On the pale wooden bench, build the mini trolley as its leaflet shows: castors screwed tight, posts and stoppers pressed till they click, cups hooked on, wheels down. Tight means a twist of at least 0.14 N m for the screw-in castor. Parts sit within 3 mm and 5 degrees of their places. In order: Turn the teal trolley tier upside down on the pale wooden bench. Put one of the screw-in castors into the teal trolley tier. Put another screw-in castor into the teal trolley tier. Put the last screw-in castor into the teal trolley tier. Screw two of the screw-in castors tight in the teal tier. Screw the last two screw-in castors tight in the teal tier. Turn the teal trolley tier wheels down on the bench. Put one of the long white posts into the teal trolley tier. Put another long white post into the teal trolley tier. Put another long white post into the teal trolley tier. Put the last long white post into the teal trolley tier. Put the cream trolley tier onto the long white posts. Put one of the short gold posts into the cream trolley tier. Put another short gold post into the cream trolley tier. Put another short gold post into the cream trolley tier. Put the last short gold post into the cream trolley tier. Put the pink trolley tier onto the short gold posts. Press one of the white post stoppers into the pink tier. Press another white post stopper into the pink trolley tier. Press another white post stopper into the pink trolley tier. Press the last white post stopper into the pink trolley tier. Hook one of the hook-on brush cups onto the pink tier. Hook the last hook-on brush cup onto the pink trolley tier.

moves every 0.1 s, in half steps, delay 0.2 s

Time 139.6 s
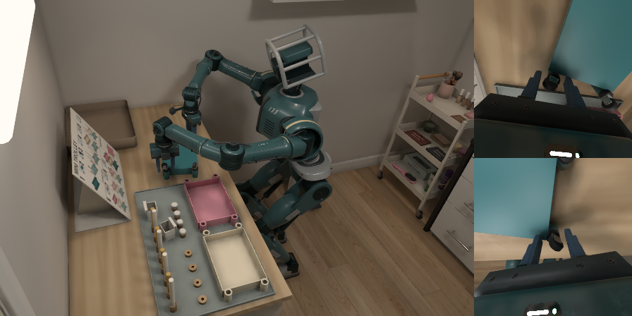C538 R461753613500600500441500581045e481688684 L441753548500600500593499537045e506701510

R500500500500384500500e499508502 L500500500501376498500
R500500500500384500500 L500500500501376498500
R499500502502384501500 L500500500500376500500
R500500500502386501500 L500500500500384500500
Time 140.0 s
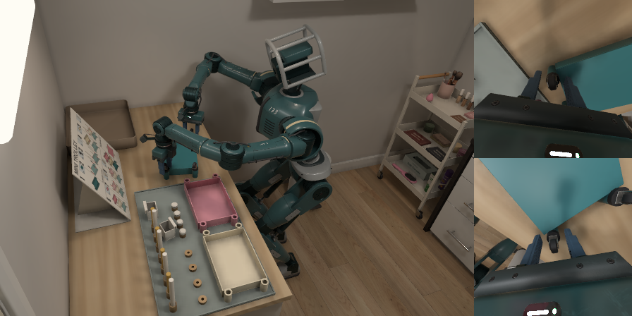C538 R461753613500600500401500511045e481691684 L441753548501600500530500595045e506701510

R500500500500384500500e499508502 L500500500500424500500
R500500500500384500500
R500500500502384501500 L500500500500496500500
R500500500502384501500
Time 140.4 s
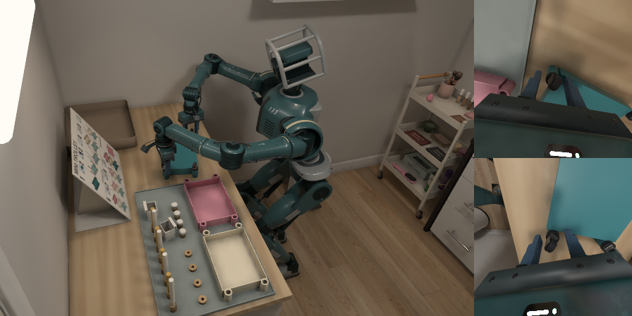C538 R461753613500600500424500435045e480693685 L441753548500600500456500590045e506700510

R500500500502384501500e499502497
R500500500502386501500
R501500498502384501500
R501500498500384500500
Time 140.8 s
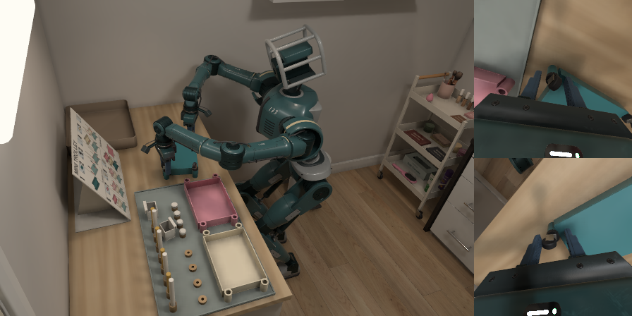C538 R461753613500600500497500400045e480695685 L441753548500600500454500589045e506700510

R500500500502384501500
R499500502502392501460e500500500 L500500500500500500460
R500500500502430501460 L500500500500500500460
R500500500500472500460 L500500500500500500460
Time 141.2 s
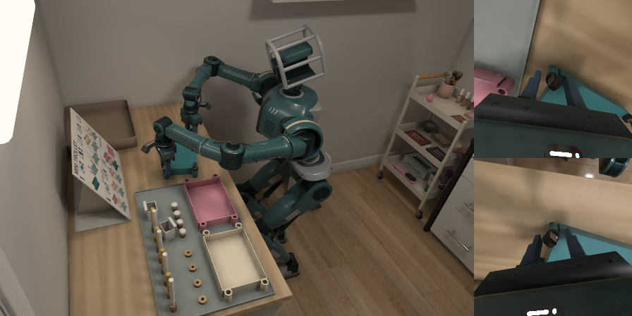C538 R461753613500600500571500430045e480697685 L441753548500600500454500589045e506700510

R500500500500496500465 L500500500500500500466
hold
hold
hold
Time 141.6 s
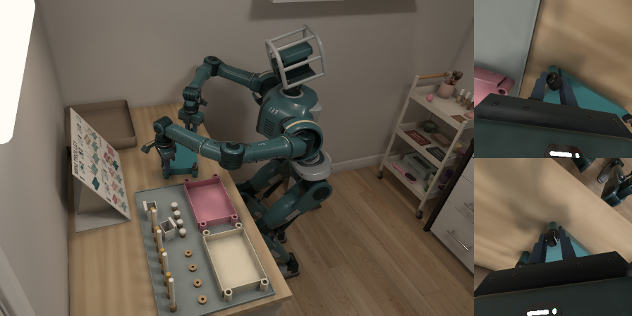C538 R461753613500600500590500456024e480696685 L441753548500600500454500589025e506700510

hold
R500500500500546500500 L500500500500550500500
R500500500498592499500 L500500500500598500500
R500500500498614499500 L500500500500622500500
R500500500498616499500 L500500500499624502500
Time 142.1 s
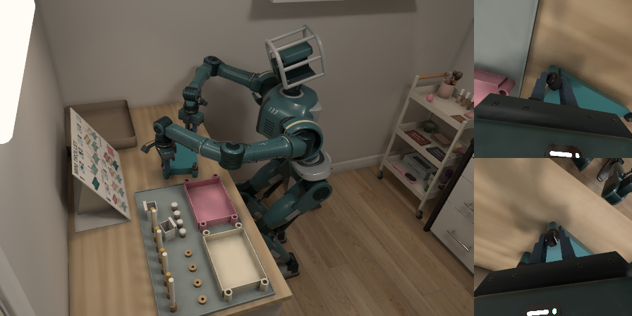C538 R461753613500600500584501446024e480696685 L441753548500600500465500594025e506700510

R500500500498616499500e501490498 L500500500499624502500
R501500498498616499500 L500500500499626502500
R501500498498616499500 L500500500499624502500
R500500500496616498500 L500500500499626502500
